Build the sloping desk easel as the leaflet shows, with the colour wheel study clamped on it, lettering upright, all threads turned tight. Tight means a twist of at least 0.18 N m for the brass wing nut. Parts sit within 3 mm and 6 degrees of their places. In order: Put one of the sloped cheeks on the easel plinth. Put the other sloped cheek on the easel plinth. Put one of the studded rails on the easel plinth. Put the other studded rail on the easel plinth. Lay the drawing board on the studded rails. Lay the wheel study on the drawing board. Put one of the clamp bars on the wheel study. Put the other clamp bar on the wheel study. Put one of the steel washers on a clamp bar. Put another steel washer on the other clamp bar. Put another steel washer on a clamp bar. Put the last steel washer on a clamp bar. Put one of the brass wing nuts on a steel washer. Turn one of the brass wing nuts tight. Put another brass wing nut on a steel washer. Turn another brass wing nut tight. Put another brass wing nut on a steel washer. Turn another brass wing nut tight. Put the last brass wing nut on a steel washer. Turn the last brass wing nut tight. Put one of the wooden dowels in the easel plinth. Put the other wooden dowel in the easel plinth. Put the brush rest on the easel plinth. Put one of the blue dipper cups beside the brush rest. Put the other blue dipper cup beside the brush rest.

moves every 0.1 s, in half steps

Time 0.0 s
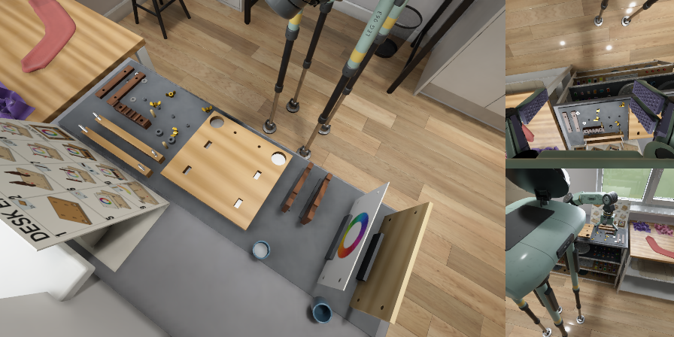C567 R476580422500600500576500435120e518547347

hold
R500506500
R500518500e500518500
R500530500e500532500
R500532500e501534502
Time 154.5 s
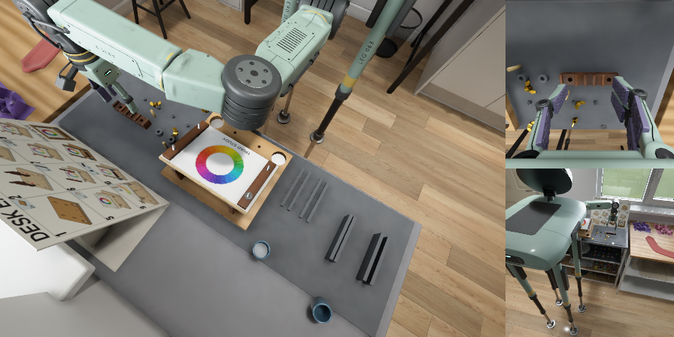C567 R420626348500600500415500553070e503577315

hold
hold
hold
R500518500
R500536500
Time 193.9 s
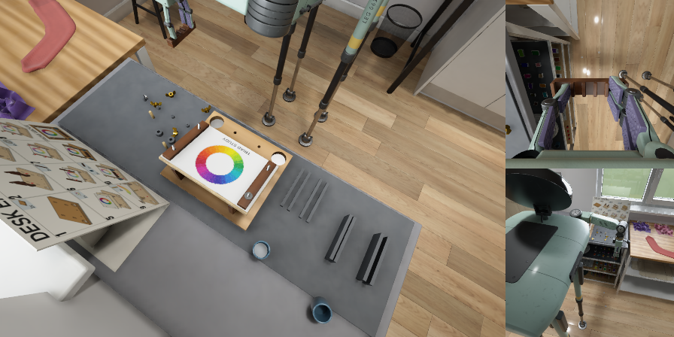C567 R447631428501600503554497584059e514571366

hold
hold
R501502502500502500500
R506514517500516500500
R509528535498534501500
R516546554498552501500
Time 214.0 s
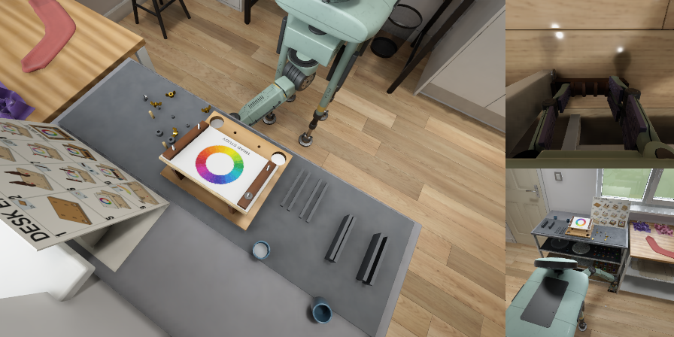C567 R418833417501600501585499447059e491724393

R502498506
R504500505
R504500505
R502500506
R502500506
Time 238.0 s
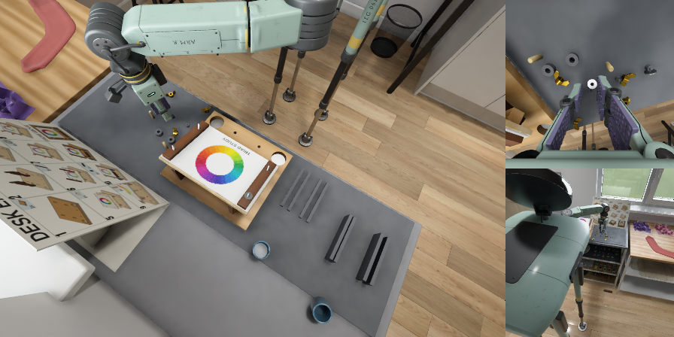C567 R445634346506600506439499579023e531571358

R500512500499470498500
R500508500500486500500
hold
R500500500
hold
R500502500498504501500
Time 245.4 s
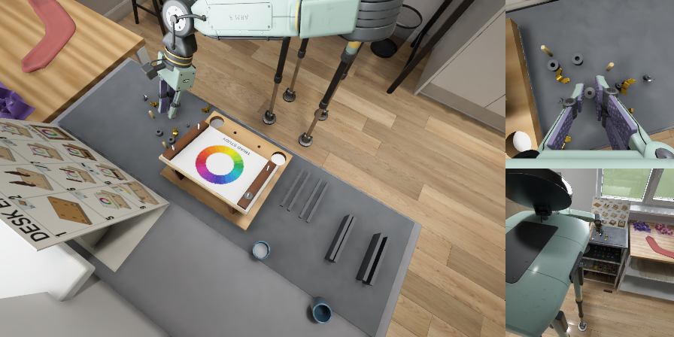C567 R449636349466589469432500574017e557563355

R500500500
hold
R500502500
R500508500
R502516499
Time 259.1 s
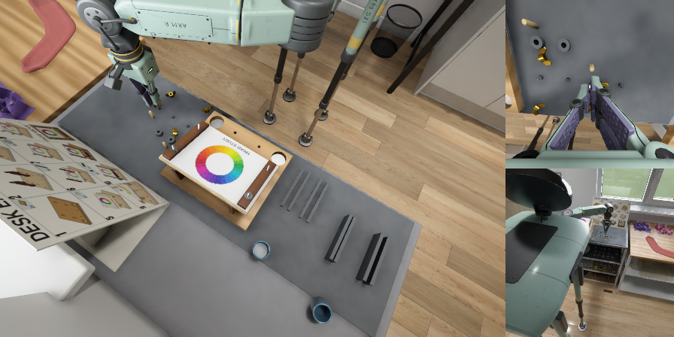C567 R439630354500600500415500553001e529573358

R531496473500602500500
R531498473500598500500
R531504473502594499500
R528510476502584499500
R518518484500562500500
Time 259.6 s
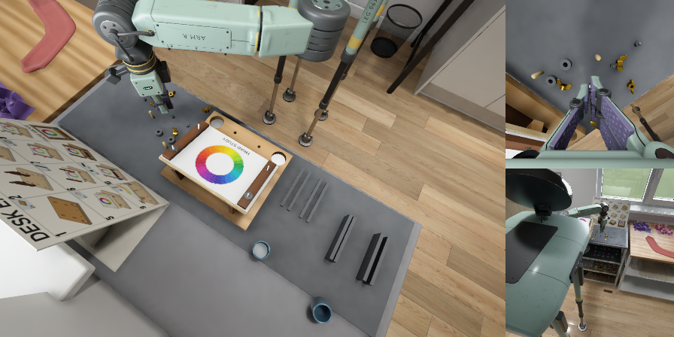C567 R447631347500600501485499599001e537575355

R510524492500540500500
R503518497499520498500
R500508500500508500500
hold
hold
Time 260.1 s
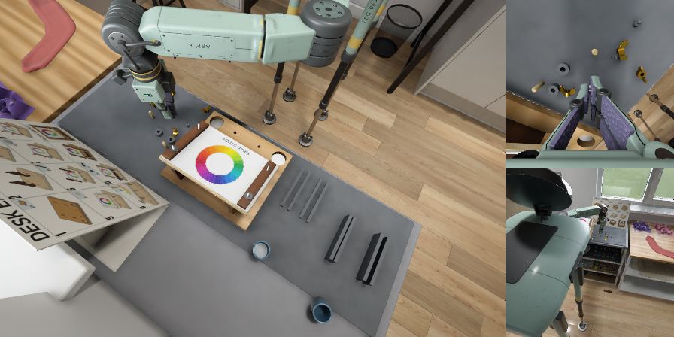C567 R448634346500600500504500600001e538577354

R500510500
R500520500
R501520502
R503514501
R502512499
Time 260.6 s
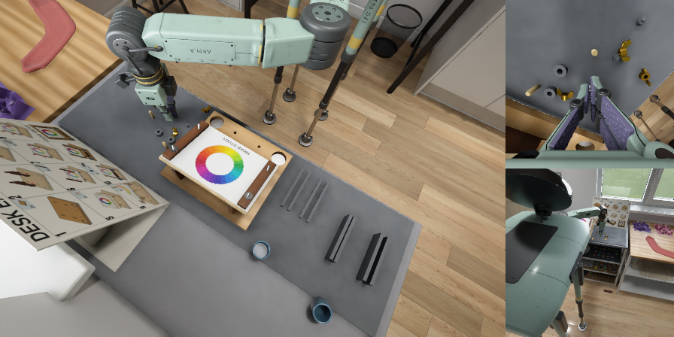C567 R448638346500600500504500600001e538579354

R499510498
hold
hold
hold
R500498500500500500510
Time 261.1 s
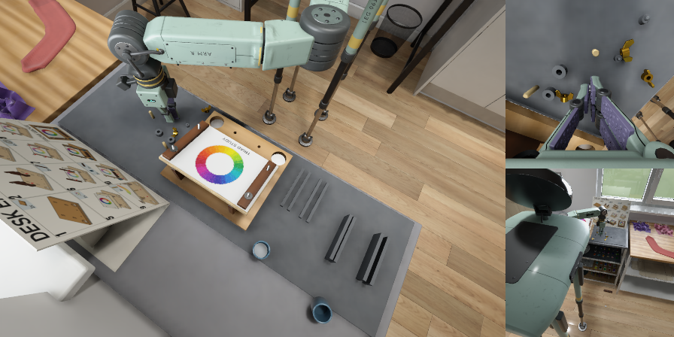C567 R448639346500600500503500600002e538580354

hold
R500498500500500500503
hold
hold
hold
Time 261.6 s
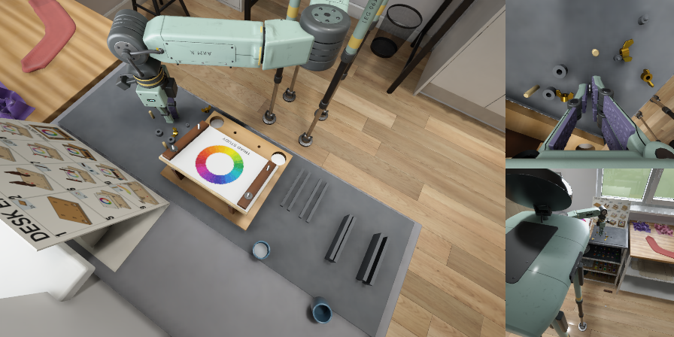C567 R448639346500600500503500600006e538579354

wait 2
R501500502
R501500504
R501500504
R499500504
R499500504
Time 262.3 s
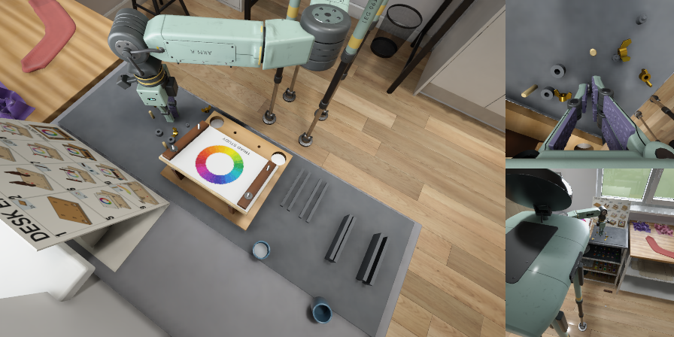C567 R448639347500600500503500600006e538579354

R499500504
R501500504
R501500504
R499500504
R499500504
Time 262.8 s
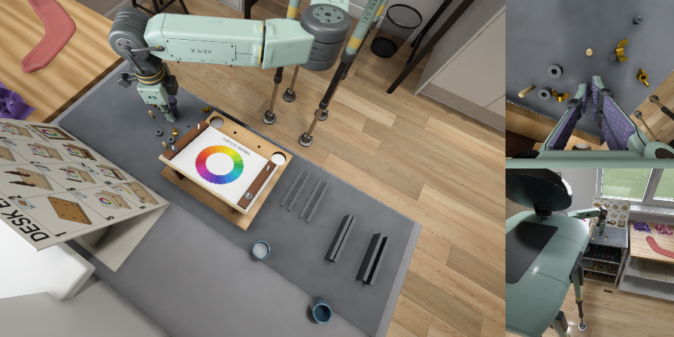C567 R448639348500600500504500600006e539579354

hold
hold
hold
R500490500500500500517
R500480500500498500500
R500478500500484500500
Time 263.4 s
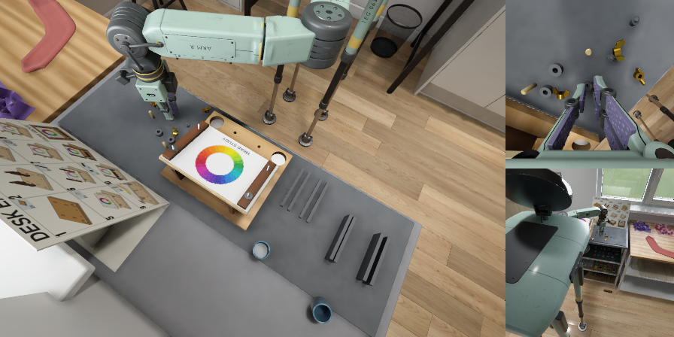C567 R448636348500600500502500600016e539578354

R499486498502466499500
R499490498504442499500
R501492496504424499500
R500492494503410497500
R499494492505402496500
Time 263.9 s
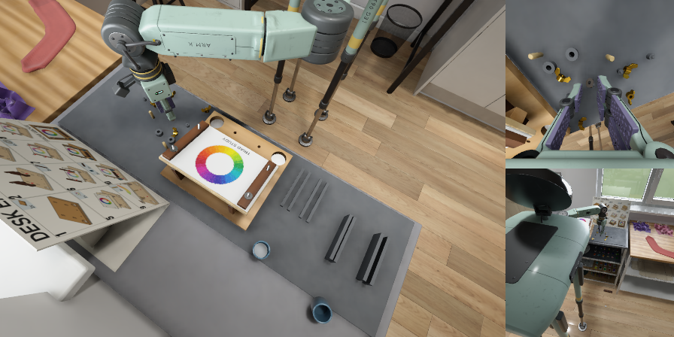C567 R448634347500600503442497582023e538576355

R499498492505402496500e498498501
R501500491504404494500e498502501
R499502492504408494500
R498506494504420494500
R499510496503440495500
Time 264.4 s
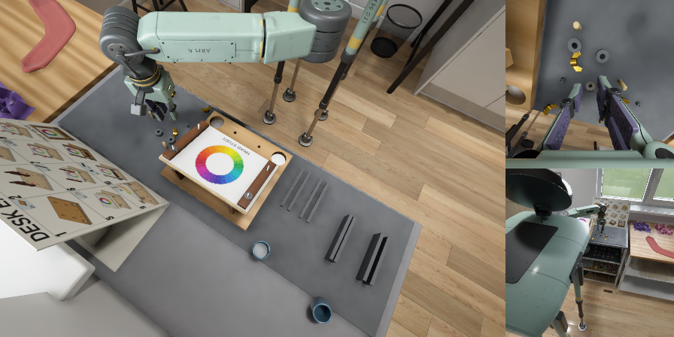C567 R448634345500600508401499515023e537575355

R500512500501462497500
R500508500
R502504499500496500500
hold
hold
R498510501
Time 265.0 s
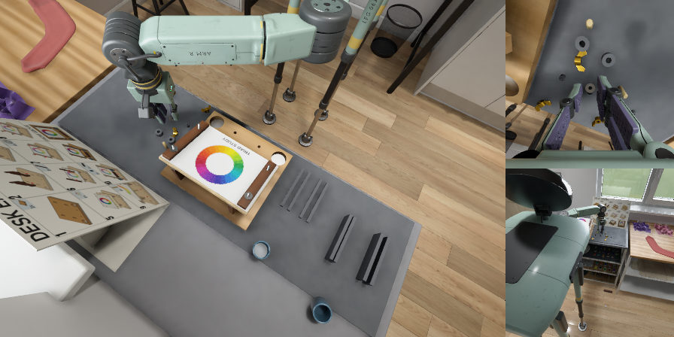C567 R448636345500600508400500504023e537576355

R498518501500502500500
R498520501
R500516500500502500500
R501512502
R501510502
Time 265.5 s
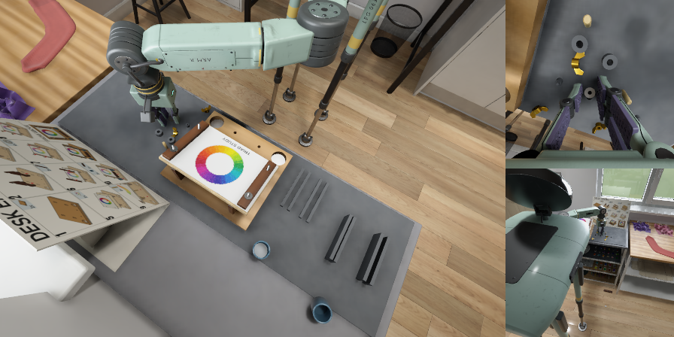C567 R448640345500600508400500505023e537578355

hold
R500502500
hold
hold
R500500500500500500491
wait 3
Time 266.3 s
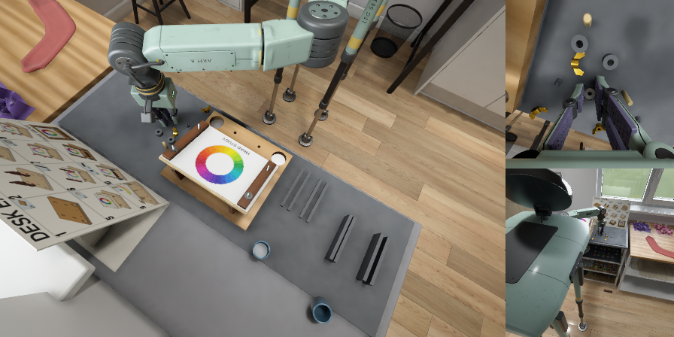C567 R448641345500600508400500505016e537578355

hold
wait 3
R500494500
R500486500
R499482503490504501500
R499486504476506504500
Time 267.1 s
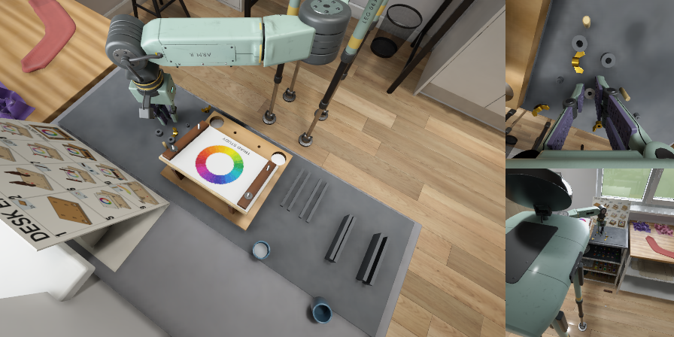C567 R448638346500600504400499507016e538576355

R501490508461510504500
R504492511451512506500
R503492514448514507500
R502492512448514507500
R501496510456510506500
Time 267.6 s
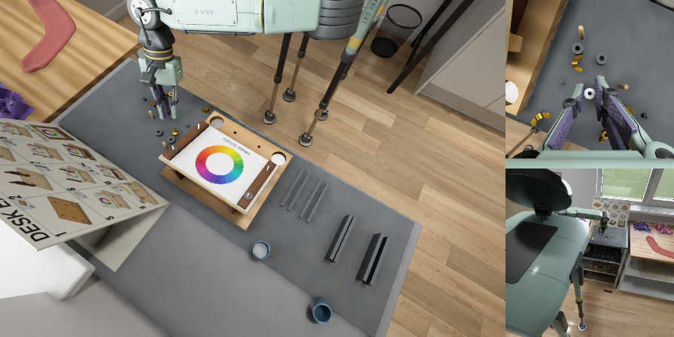C567 R448636348492592461402499518016e541565357

R501498508466508505500
R500500506
R499500503494502500500
R500500500500500500500
hold
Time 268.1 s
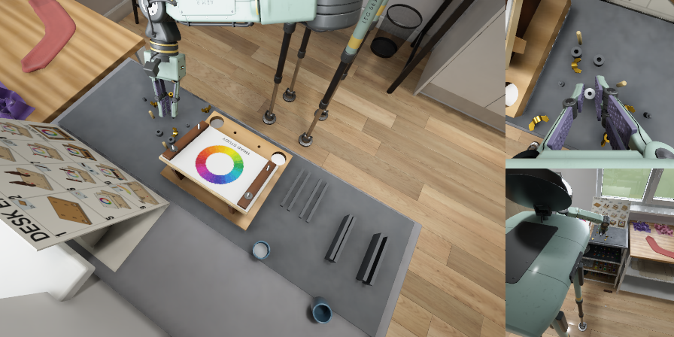C567 R448636349489587451402500521016e540561358

R502502499
R500508500
R500514500
R500516500
R500512500
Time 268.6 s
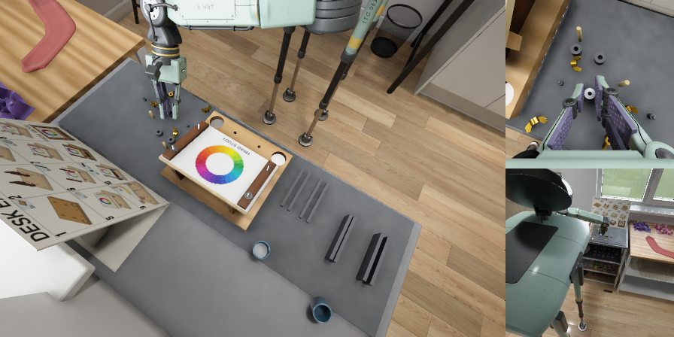C567 R449638349490587452402500521016e540562358

hold
hold
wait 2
R500500500500500500507
hold
hold
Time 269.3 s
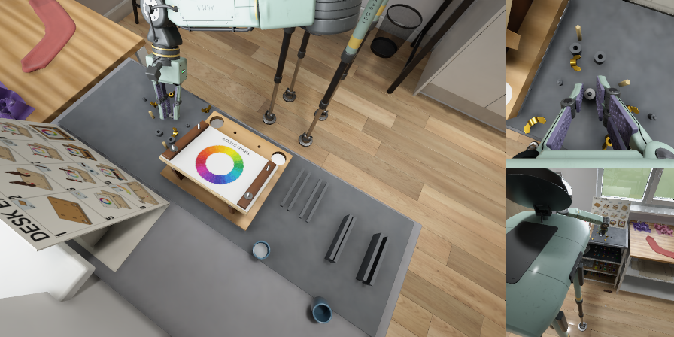C567 R448639349490587451402500521023e540563358

hold
R500500500502500499500
R499502498513500496500
R499504498525500494500
R501504497535500492500
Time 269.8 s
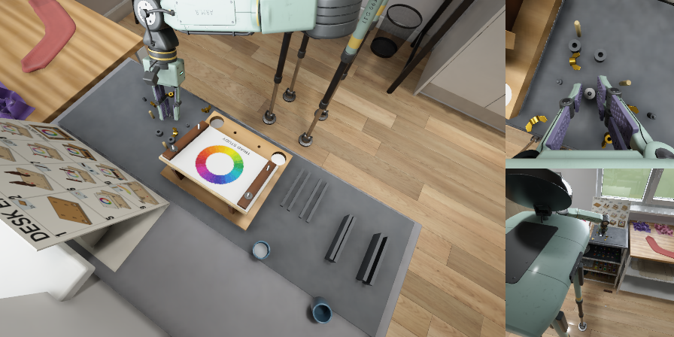C567 R448639349492592462402500521023e540564357

R500504500540500493500
R500502500538500494500
R500502500537500492500
R500502500535500492500
R500502500530500494500
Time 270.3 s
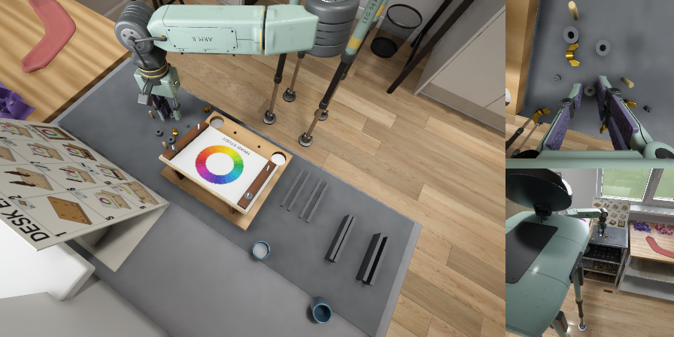C567 R448640349499600495402500521023e540572355

R500502500518500496500
hold
hold
hold
R500500500500500500490
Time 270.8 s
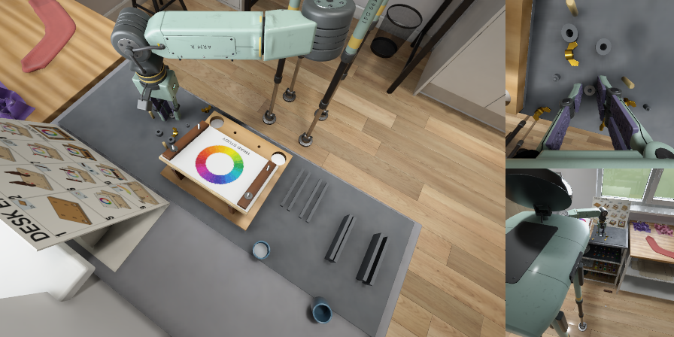C567 R448640349500600500402500521023e539574355

hold
hold
hold
R500496500
R502488499500500500497
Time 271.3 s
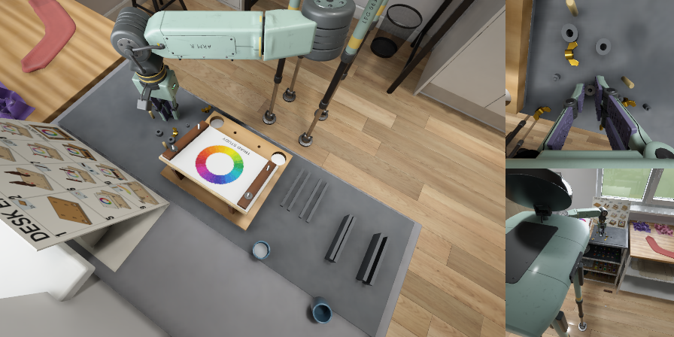C567 R448639349500600500402500521016e539574355

R502474499498496501500
R500460500498492501500
R500444500498486501500
R499424498496478501500
R503410497497470503500
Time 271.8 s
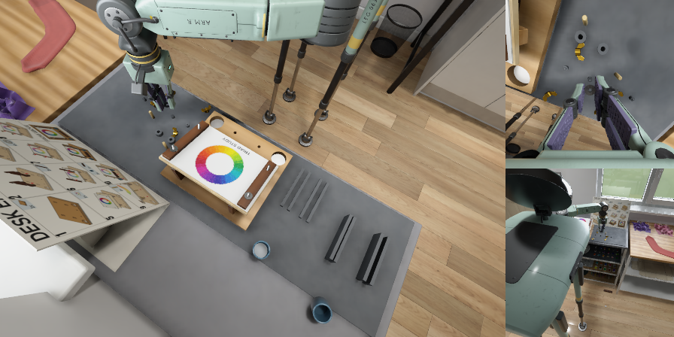C567 R449625349499600498400499508016e539567356

R510406492497466503500
R530420482495462504500
R550438467496458506500
R570462456496456506500e572482495
R578482451496454506500e578510487
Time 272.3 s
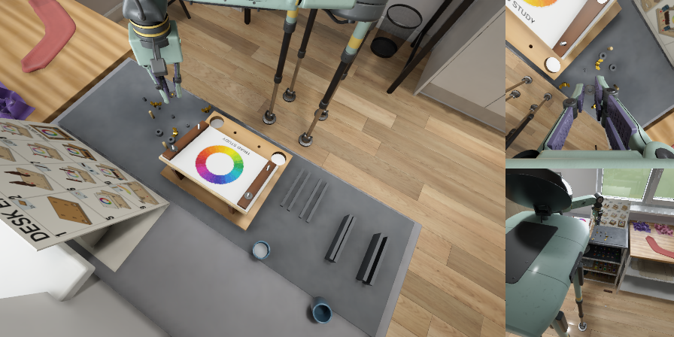C567 R460608342495600493404493472016e550557358

R582492449496452508500e585516489
R580496450497452509500e583506498
R582496448497450509500
R582496448497450509500
R582496448497452509500
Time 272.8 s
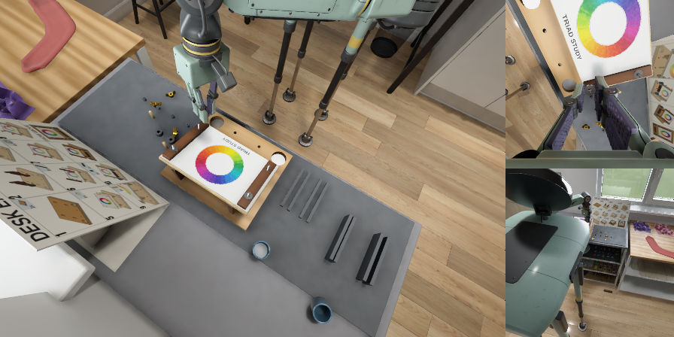C567 R482607328491599486427484433016e572558358

R584496449499454509500
R580494450499456509500
R580494450499456511500
R582496449499458511500
R584496449499462509500
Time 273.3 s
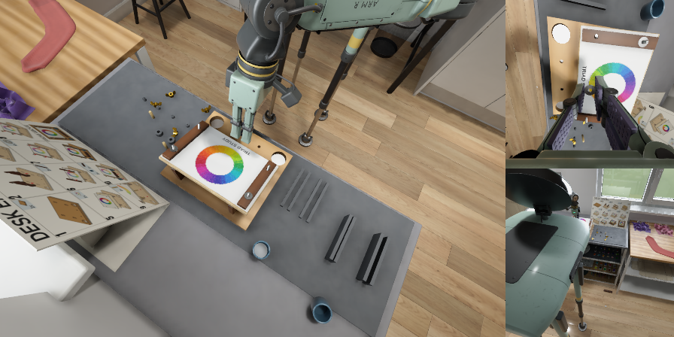C567 R504606315488598481460478411016e591557363

R578498451499468509500
R577502451499472509500
R558512460500478506500e535520511
R530526471499486503500
R508528485498492501500
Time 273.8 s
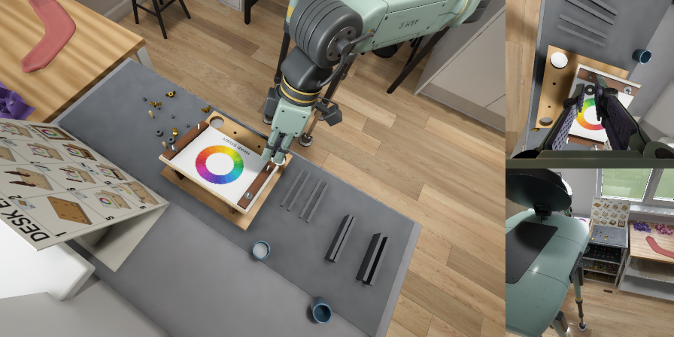C567 R518609305487597478480476405016e602561367

hold
R500502500500500500500
hold
hold
R499514496
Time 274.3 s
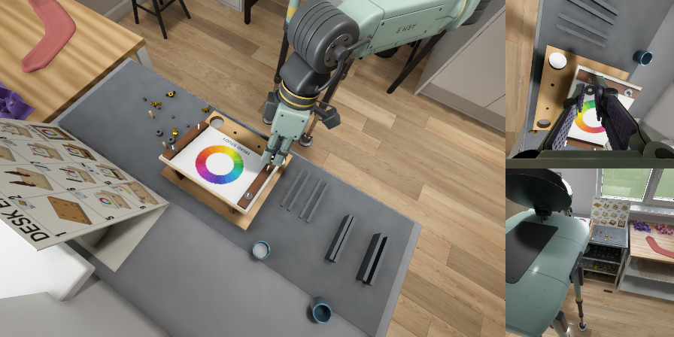C567 R518610304487597478481476405016e602562367

R498528494
R497536492
R496532493
R496520495
R499514496
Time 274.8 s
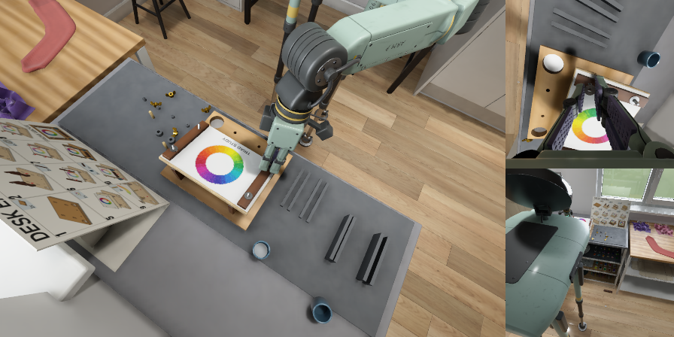C567 R517617303487597478481476405016e601565365

R499510498
R499508498
hold
hold
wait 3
R500498500
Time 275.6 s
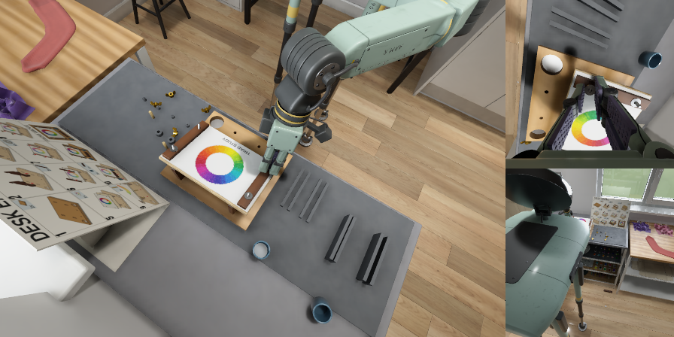C567 R517619302487597478481476405016e601566365

hold
hold
hold
R499508498
R499516498
hold
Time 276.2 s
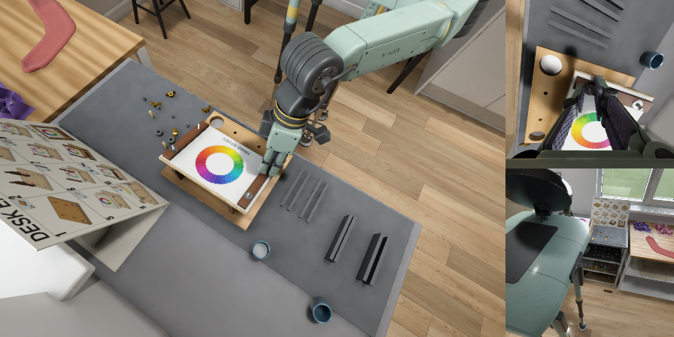C567 R517621302487597478481476405016e601566365

R499504498
hold
R500500500
R500500500500500500507
hold
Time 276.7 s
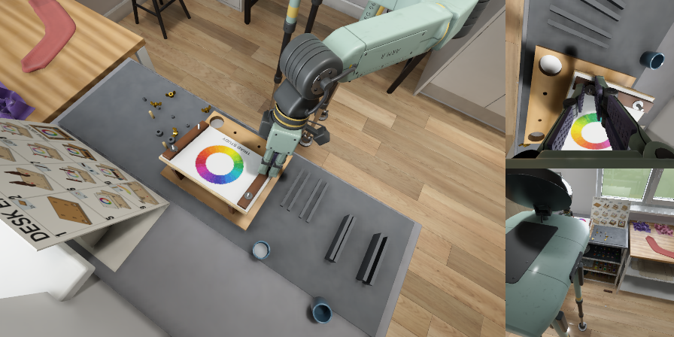C567 R517621302487597478481476405018e601567364

R500500500
hold
hold
hold
R503482503500500500540
R504466511500502500540
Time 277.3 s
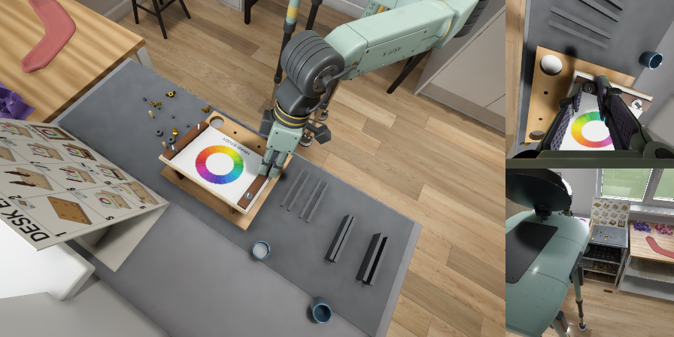C567 R517618302487597478481475405027e601566365

R496462531499516496540
R484478554497534492539
R468504580496554487500
R456524601494570483500
R447536613493586479500
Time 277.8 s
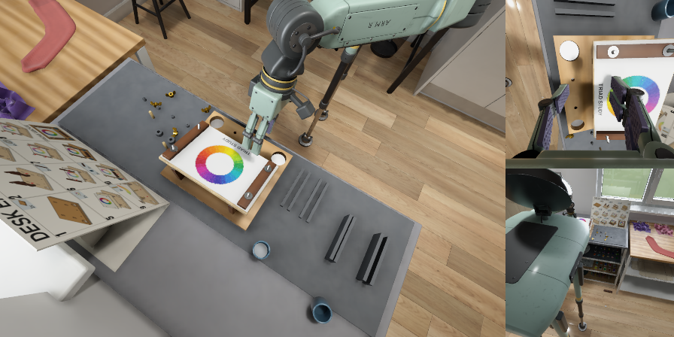C567 R510618322487597479440476424069e602563366

R448536610493594479500
R451536605495598478500
R454534602495600478500e467518477
R456532597495602478500
R458530590496600480500
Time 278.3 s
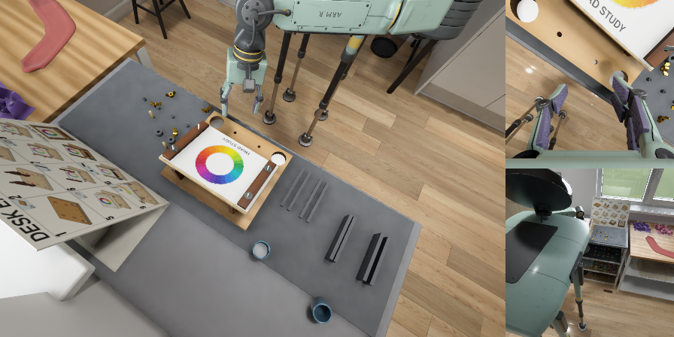C567 R497627348490598484400491504070e595566362

R459530592496602480500
R459528587496600482500
R459528587497602484500
R461528585499602484500
R461528585499604485500
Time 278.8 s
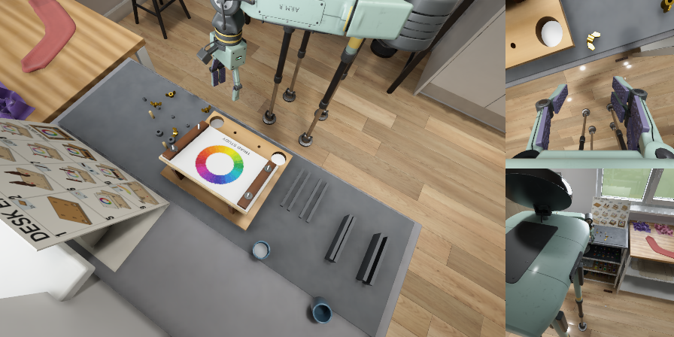C567 R487634371493599488443506582070e580568356

R461528585497604486500
R462528582498600488500
R459528585500602487500e416522488
R461526585500602487500e415528490
R461528587501602489500e412526496
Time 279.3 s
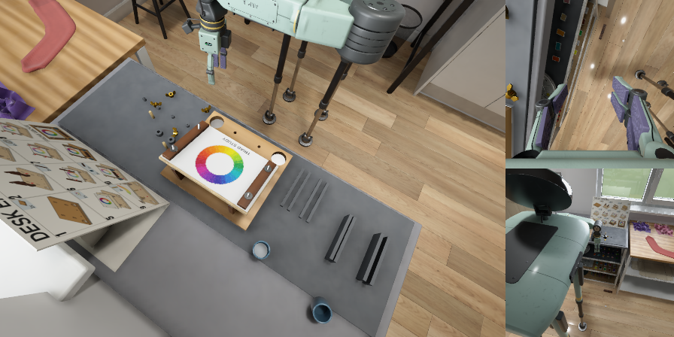C567 R476641393496600492532509594070e559573353

R458528590501602491500
R457530592501602491500
R456532595502604493500
R455532599502604493500
R453532604503602495500
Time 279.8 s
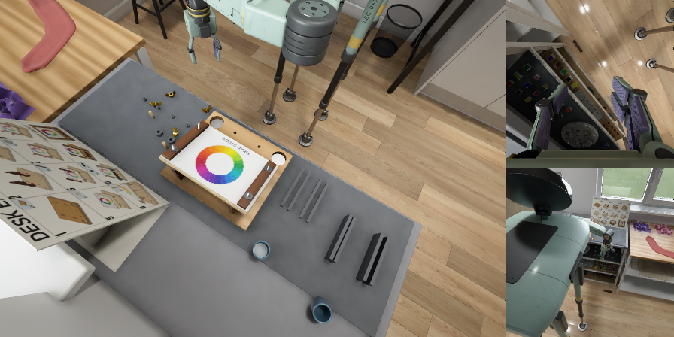C567 R465650418498600496595503530070e532578356

R450534609504598494500
R449538612505592496500
R451542607504582499500
R466566581504562499500
R484594552502540499500
